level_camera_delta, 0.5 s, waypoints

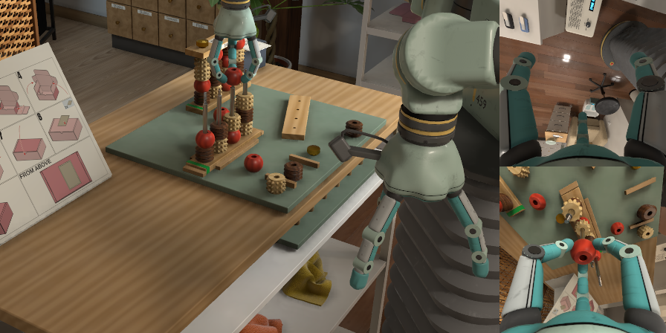R -13 636 1581, 0 100 0, 9 0 -100, 33, tips 0 -24 146, 22 12 146, -22 13 146. L 199 516 759, 0 100 0, -19 0 98, 142, tips 0 82 147, 71 -41 147, -71 -41 147. Base. Camera 826, 2 48 88, 100 -3 0

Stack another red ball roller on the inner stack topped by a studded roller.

R500571500500500500485t500513495i484490492m516491493 L500500500500500500500 B500500500
